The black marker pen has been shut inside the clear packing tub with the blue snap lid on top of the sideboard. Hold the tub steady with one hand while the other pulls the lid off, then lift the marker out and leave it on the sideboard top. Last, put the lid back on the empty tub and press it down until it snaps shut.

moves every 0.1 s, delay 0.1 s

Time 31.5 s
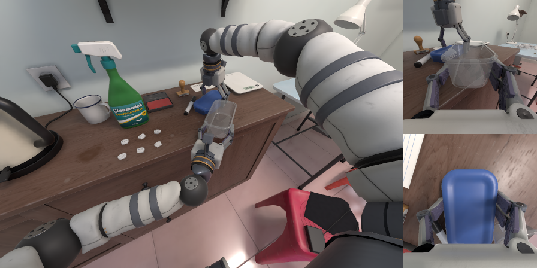C546 R514580385512598516580500440097e544517320 L514580334533504594594500467078e432578255

R495476504
R497470502
R499464500
R500464497500499499500
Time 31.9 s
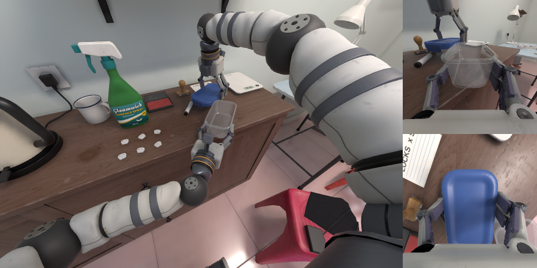C546 R512571386512598516580500440097e539515318 L514580335533504594594500467078e432578255

R502474486501496497500e519481497
R504484474502494496500e537475496
R507490466502492496500
R508494455501491494500
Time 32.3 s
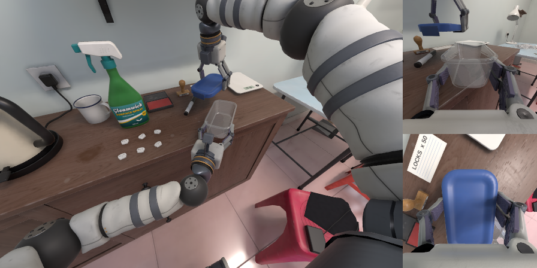C546 R512560381515597519582499443097e546506316 L514580334533504594594500467078e432578255

R510498446502489492500
R510500443502488492500e535482487
R509501448501489493500e527488489
R506504462500492494500
